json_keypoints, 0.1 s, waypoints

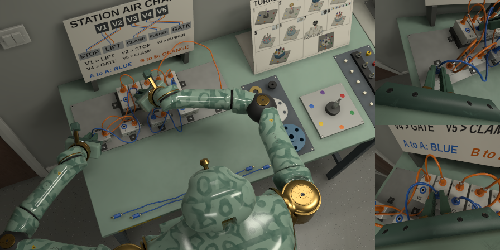R 660 39 77, 59 34 -73, 50 -87 0, 12. L 567 241 63, 59 -35 -72, -51 -86 0, 12. Base. Camera -51 175 1461, 36 -17 -92, -36 -93 3
{"right": {"points": [588.6, -2.4, 164.2, 652.1, 52.3, 76.9, 667.8, 24.8, 76.8]}, "left": {"points": [495.6, 282.6, 150.2, 559.0, 227.1, 63.3, 575.0, 254.3, 63.3]}, "base": [0.0, 0.0, 0.000]}

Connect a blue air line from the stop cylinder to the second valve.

{"right": {"points": [587.3, -2.4, 165.4, 649.0, 56.4, 78.4, 669.6, 20.2, 78.5]}, "left": {"points": [495.6, 282.8, 152.0, 555.9, 222.7, 65.0, 577.1, 258.5, 64.9]}, "base": [0.3, 0.2, 0.001]}
